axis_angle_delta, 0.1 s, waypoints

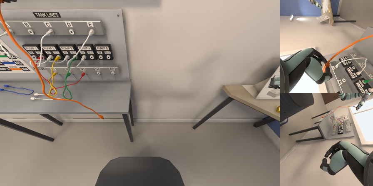R 345 -441 1149, 45 -12 -88, 26 97 0, 0, tips 15 31 91, 16 48 92, 6 37 63. L 426 295 1343, 69 18 -70, -25 97 0, 4, tips 12 -27 90, 15 -48 93, 6 -38 52. Base. Head 0 43. Camera 137 -3 1369, 64 0 -77, 0 -100 0

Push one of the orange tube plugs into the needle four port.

right position: 0.0 0.1 0.1; rotation: -0.87 0.07 0.50 0.9; thumb: 0.0 0.0 0.0; index: 0.0 0.0 0.0; middle: 0.0 0.0 -0.1
left position: 0.0 0.0 0.0; rotation: -0.33 0.05 0.94 0.4; gripper: 0.0; thumb: 0.1 -0.6 -0.2; index: 0.1 0.7 -0.4; middle: 0.0 0.0 0.1
base: 0.1 -6.4 0.0
head: 0.1 -0.2
